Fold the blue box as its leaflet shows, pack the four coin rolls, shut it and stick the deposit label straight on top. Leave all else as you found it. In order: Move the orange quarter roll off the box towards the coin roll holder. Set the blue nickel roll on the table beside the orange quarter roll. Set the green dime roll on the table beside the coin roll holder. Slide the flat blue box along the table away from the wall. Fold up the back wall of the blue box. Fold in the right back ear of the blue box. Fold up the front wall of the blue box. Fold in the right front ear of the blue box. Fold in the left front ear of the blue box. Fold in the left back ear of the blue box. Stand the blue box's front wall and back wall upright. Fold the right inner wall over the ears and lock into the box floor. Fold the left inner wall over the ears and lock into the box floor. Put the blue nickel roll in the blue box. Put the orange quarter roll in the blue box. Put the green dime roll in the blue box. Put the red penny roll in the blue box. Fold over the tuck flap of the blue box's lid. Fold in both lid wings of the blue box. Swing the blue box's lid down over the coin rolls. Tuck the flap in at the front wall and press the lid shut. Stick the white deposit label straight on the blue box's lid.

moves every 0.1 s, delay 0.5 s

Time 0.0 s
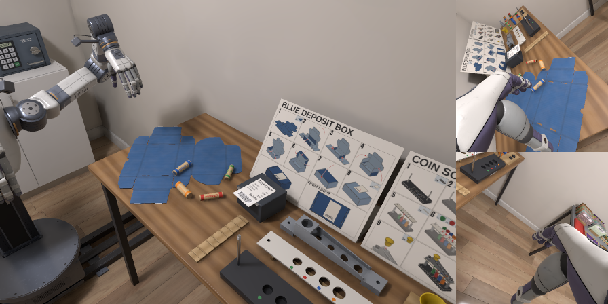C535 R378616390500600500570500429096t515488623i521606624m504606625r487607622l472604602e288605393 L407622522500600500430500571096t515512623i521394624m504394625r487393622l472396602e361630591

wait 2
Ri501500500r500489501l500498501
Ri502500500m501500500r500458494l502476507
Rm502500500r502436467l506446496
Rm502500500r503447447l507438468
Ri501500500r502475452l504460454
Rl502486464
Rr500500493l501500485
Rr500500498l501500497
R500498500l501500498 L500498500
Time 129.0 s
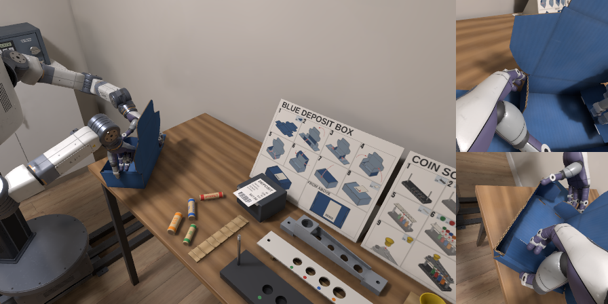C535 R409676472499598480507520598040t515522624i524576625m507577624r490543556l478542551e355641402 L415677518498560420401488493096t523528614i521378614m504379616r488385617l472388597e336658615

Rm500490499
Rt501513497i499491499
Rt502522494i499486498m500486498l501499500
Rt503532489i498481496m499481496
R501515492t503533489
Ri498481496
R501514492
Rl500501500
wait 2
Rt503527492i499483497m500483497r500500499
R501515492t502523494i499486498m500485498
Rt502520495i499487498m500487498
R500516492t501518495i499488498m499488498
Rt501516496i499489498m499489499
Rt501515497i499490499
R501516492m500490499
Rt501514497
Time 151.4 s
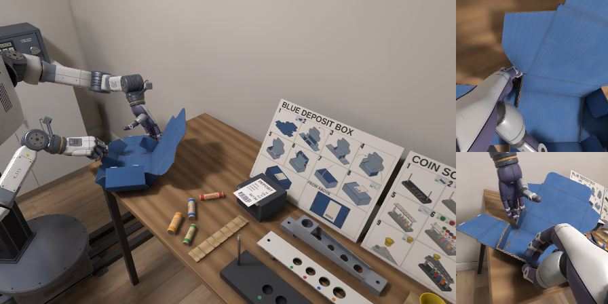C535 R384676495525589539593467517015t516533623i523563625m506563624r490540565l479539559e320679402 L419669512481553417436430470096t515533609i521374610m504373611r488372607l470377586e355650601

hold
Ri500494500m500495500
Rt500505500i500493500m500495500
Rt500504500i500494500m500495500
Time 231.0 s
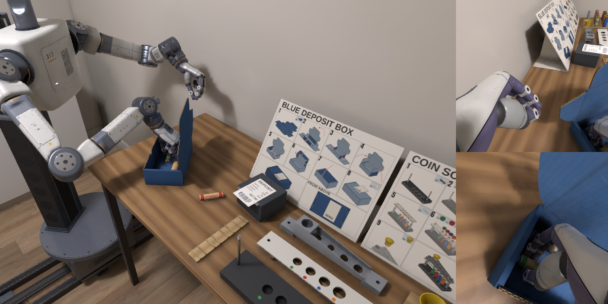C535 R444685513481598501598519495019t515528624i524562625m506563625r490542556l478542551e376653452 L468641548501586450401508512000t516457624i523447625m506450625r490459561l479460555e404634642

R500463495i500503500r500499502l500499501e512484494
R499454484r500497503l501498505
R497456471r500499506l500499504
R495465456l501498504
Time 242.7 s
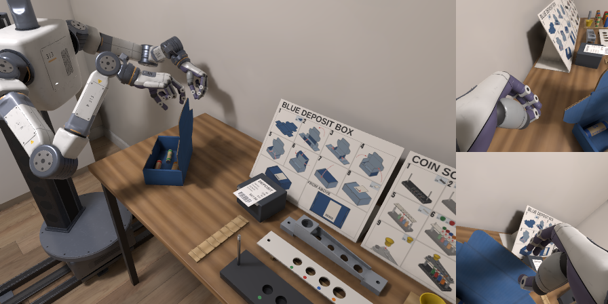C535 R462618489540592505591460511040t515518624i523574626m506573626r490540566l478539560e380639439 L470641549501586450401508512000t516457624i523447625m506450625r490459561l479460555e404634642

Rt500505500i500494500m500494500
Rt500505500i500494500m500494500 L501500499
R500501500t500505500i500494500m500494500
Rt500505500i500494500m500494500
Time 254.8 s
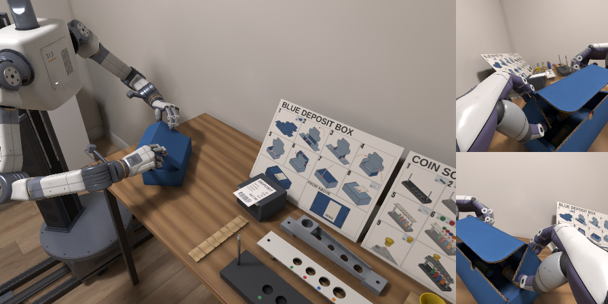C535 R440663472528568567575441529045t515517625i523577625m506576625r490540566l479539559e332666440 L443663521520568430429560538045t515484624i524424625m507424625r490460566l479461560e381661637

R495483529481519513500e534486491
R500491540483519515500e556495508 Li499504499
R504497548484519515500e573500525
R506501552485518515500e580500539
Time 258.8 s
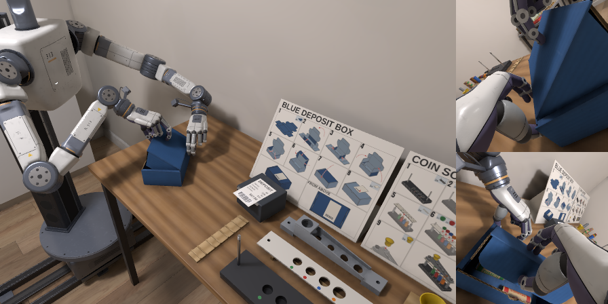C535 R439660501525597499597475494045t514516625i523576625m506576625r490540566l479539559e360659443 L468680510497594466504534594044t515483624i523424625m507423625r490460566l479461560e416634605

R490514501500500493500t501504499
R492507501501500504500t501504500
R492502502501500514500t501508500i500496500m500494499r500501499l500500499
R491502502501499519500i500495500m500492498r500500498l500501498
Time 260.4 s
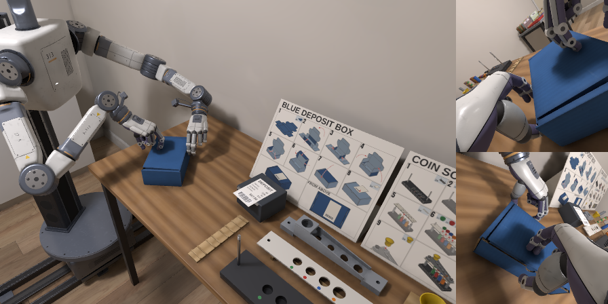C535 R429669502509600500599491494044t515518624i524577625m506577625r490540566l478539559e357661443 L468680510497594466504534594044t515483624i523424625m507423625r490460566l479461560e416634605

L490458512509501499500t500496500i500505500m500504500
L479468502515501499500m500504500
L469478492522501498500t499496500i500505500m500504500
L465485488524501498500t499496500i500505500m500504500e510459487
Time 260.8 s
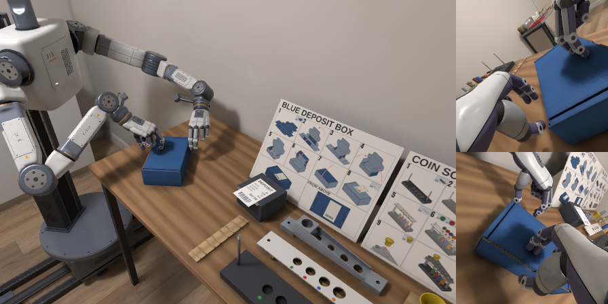C535 R429671502509600500599491494044t515518624i524577625m506576625r490540566l478539559e356661443 L470669513497594467503533594035t515478624i523428625m507428625r490460566l479461560e418628608

Ri500499500m500499501 L476492491516501498500t500496500i500505500m500504500e507471487
Lt500495500i500505500m500504500
R500503500 L500501501501500500500t500496500i500505500m500504500
Rm499499500 Lt500496500i500505500m500504500
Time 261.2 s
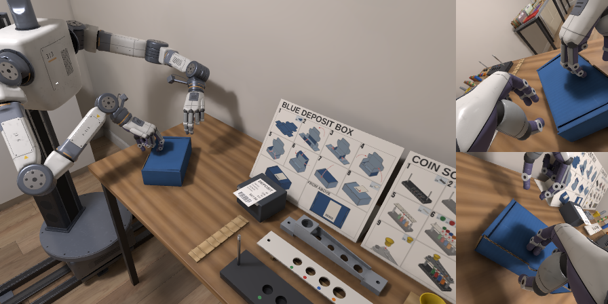C535 R429671502509600500599491494044t515518624i524577625m506576625r490540566l478539559e355662443 L460657514499599490505510599026t515474624i523434625m507433625r490460566l479461560e422615613

Lt500496500i500505500m500504500
Ri500501500 Lt500495500i500505500m500504500
Rm500500501 Lt500495500i500505500m500504500
Rm500500501 Lt500495500i500506500m500504500
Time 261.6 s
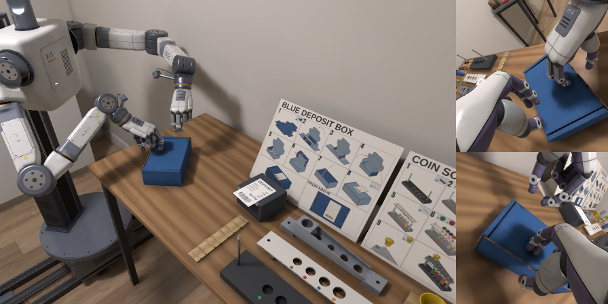C535 R429671502509600500599491494043t515518624i524576625m506575625r490540566l478539559e355662443 L456655513500600500506500600015t515469624i524440625m506437625r490460566l479461560e424607610

Lt500495500m500504501
R500501498t500505500i500495500m500495500 Lt500495500m500504501
R500489492 Lt500495500m500505500
R500475485 Lt500497499i500502499m500502499
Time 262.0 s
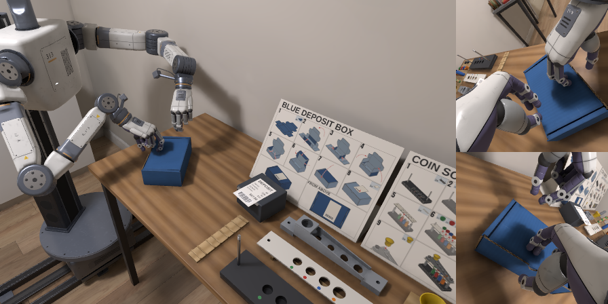C535 R429671502509600500599491494044t515518624i523576625m506576625r490540566l478539559e355662443 L456655513500600500506500600006t515464624i524446626m506442625r490460566l479461560e424607610

R502467478500501498500t500504500i500496500m500497500 Lt501492497i499504498m500503498r500500499l500500499
R505469474500500497500t501507499i500496499m500496499r500500499l501500499 Lt500494498i499503499r500500497l501500497
R510479466499500494500t500502500i500498500m500499500r499500500l501500500 Lt500496498
R516486459499500490500t500508498i500496499m500495499r500500499l500500499 Lt500496499r500500497
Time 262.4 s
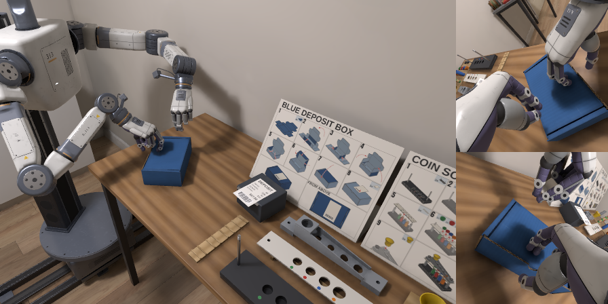C535 R429669500509600500599491494036t515521624i523572625m506572625r490540566l478539559e355661442 L456655513500600500506500600000t515459625i524449626m507447626r490460566l479461560e424607610

R520494453499500488500t499498501i500502501m500501501r500500501l500500501 Lr500499497l500499498
R523497449499500486500i500501501
R525499447499501485500i500502501
R525500447499500485500t500498500e467485479
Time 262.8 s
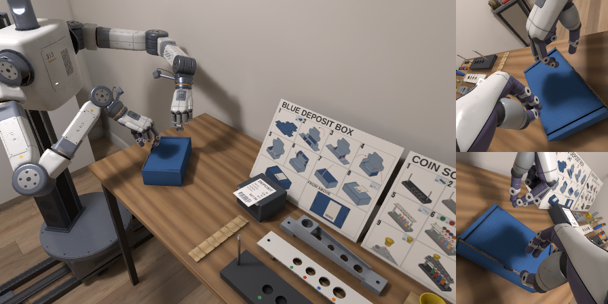C535 R432658488515599499599485494028t516526624i523569625m506569625r490540566l479539559e355656435 L456655513500600500506500600000t515458624i524449626m507448625r490460563l479461557e424607610

R525500447499500485500e471485483
R523500451499500486500r500500499
R514500469499500491500
R505500488
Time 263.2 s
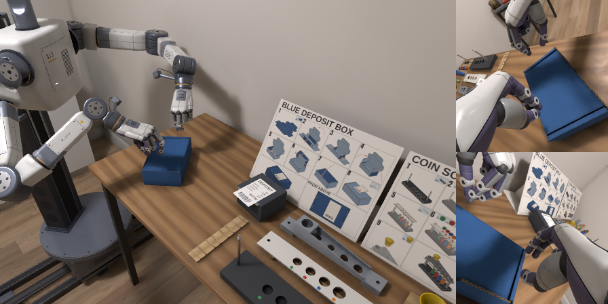C535 R441656470531595498595469494030t515525625i524570626m506569626r490540567l479539560e342650425 L456655513500600500506500600000t515458624i524449626m507448625r490459561l479460555e424607610

hold
R500500501
hold
L499500497 B501500501
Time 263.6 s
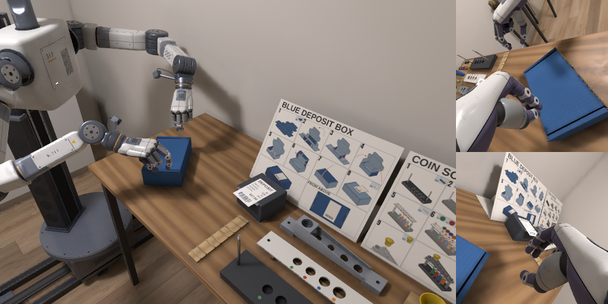C535 R451656451547588497588452495030t515524624i524569626m506569626r490540566l479539560e333645419 L456655513500600500506500600000t515458624i524449626m507448625r490459561l479460555e424607610

L497500492500501500500 B502501504
L494500486500502500500 B503504509
L491500481500503500500 B504506514
L488500477500504500500 B506508518
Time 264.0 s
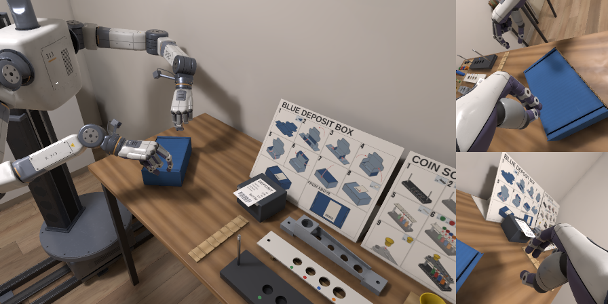C535 R451656451548588497588452495030t515524624i524569626m506569626r490540566l479539560e333645419 L456655513500600500506500600000t515458624i524449626m507448625r490459561l479460555e424607610

L487500474500504500500 B507508520
L487500473500504500500 B507509520
L488501474500504501500 B506508519
L488500478500504500500 B506507517
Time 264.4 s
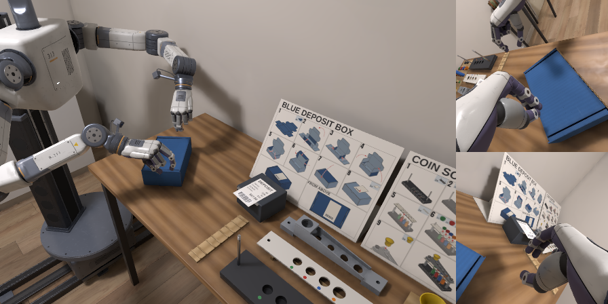C535 R455656456548588498588452497030t515524624i524569626m506569626r490540566l479539560e337646421 L456655512500600500506500600000t515458624i524449626m507448625r490459561l479460555e424607609

L490500482500503500500e501497484 B505505514
L494500487 B504503509
L497500494500501500500
R500500499
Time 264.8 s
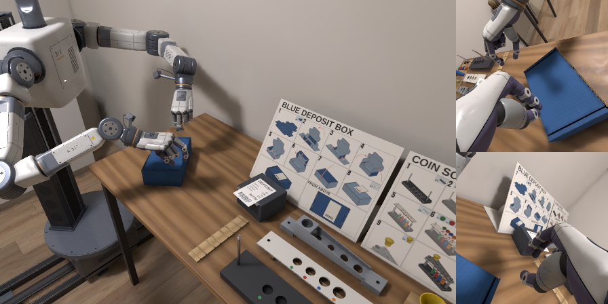C535 R463656468548588501588452502030t515524624i524569626m506569626r490540566l479539560e348646426 L457655513500600500506500600000t515458624i524449626m507448625r490459561l479460555e424608609

L499499500
L500499500
hold
hold
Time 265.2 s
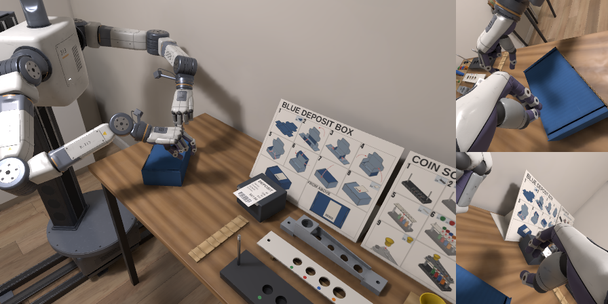C535 R467656472548588502588452504030t515524624i524569626m506569626r490540566l479539560e353646428 L457656513500600500507500600000t515458624i524449626m507448625r490459561l479460555e424607609

hold
R501500499
R504500496499499500500e502502502
R508501492499498501500e503504504
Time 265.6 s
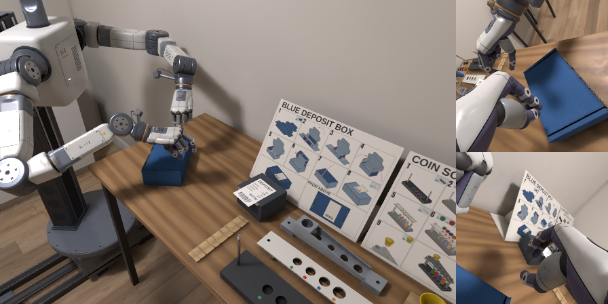C535 R467656472548588502588452504030t515524624i524569626m506569626r490540566l479539560e353646428 L457655513500600500507500600000t515458624i524449626m507448625r490459561l479460555e424607609

R511501489498498501500e505505505
R514500486498498501500e507506506
R516500484498497500500e508508508
R517500482499495500500e509510510
R519500480499495499500e510511512
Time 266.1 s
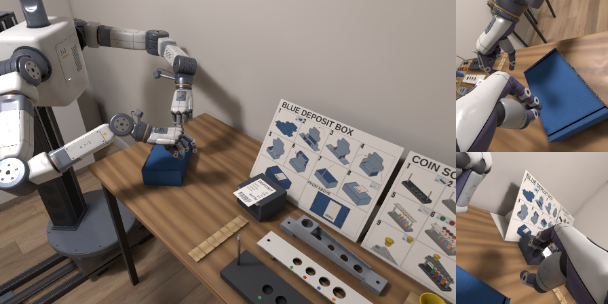C535 R468656471548588502588452506030t515524624i524569626m506569626r490540566l479539560e354646429 L457655513500600500507500600000t515458624i524449626m507448625r490459561l479460555e424607609

R521500477499494498500e512511514
R521500476500494497500e513510515
R521500476501494495500e514511516
R521500476501495493500e514511517
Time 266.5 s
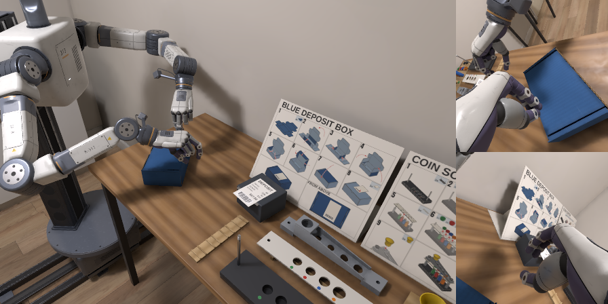C535 R474656465547588501588454510030t515524624i524569626m506569626r490540566l479539560e357649432 L457655513500600500507500600000t515458624i524449626m507448625r490459561l479460555e424607609

R522500475501495491500e515510518
R521502475502496489500e516509519
R520503475502497488500e516509519
R518506476502499488500e516508520
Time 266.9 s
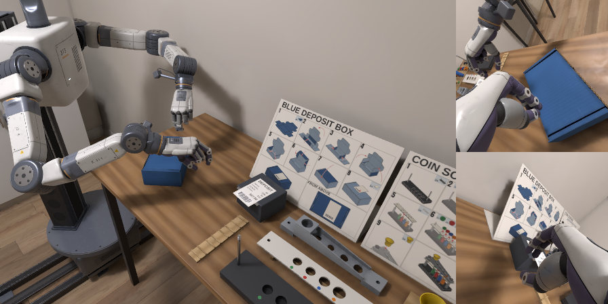C535 R483656455550587506585450518030t515524624i524569626m506569626r490540566l479539560e362654438 L457655513500600500507500600000t515458624i524449626m507448625r490459561l479460555e424607609

R517507477502501487500e516507520
R516510478503503487500e515506520
R514512480503505488500
R512514482502506490500
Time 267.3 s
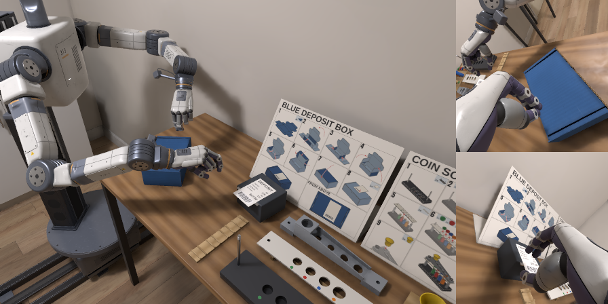C535 R492656445561578512575438521030t515524624i524569626m506569626r490540566l479539560e369657445 L457655513500600500507500600000t515458624i524449626m507448625r490459561l479460555e424607609

R511515485502506491500
R509516488502507492500e511502515
R508517490502507494500e509502513
R506516492501506495500e507502511
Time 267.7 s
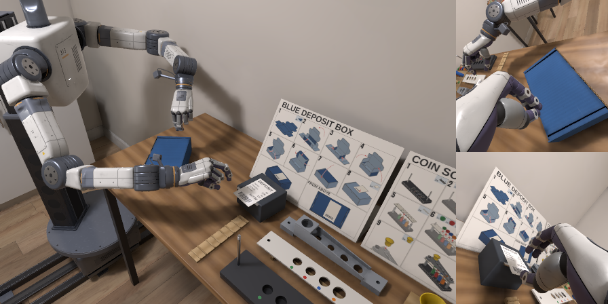C535 R499659437573567514565426517030t515524624i524569626m506569626r490540566l479539560e375660453 L457655513500600500507500600000t515458624i524449626m507448625r490459561l479460555e424607609

R505514495501505496500e507501510
R503511497501505498500
R502507498501503499500
R501504499
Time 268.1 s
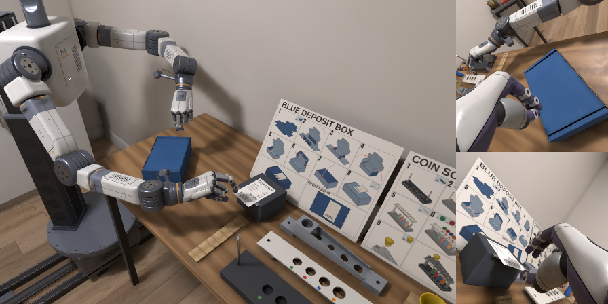C535 R504665431582557509557418509030t515524624i524569626m506569626r490540566l479539560e380661459 L457655513500600500507500600000t515458624i524449626m507448625r490459561l479460555e424607609

R501501499500501500500
hold
hold
hold
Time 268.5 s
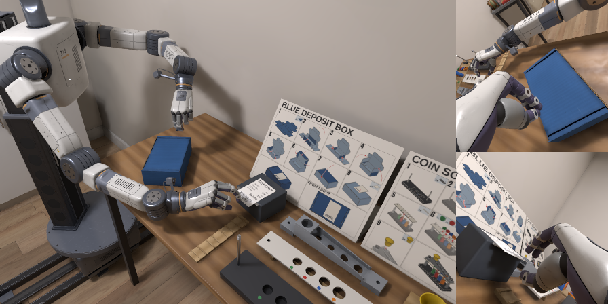C535 R505670428584553504553415503030t515524624i524569626m506569626r490540566l479539560e382661463 L457655513500600500507500600000t515458624i524449626m507448625r490459561l479460555e424607609

hold
R499500500
R498500501
hold
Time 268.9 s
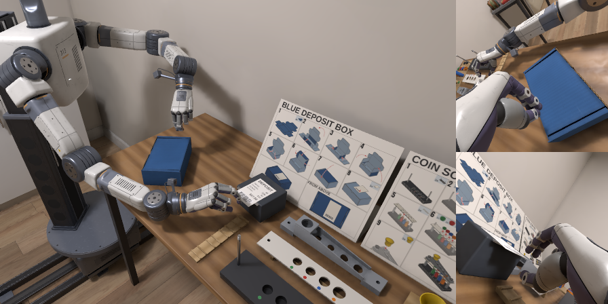C535 R506671428585553504553415502030t515524624i524569626m506569626r490540566l479539560e382661463 L457655513500600500507500600000t515458624i524449626m507448625r490459561l479460555e424607609

hold
hold
R508500506
R516500512
R521500516
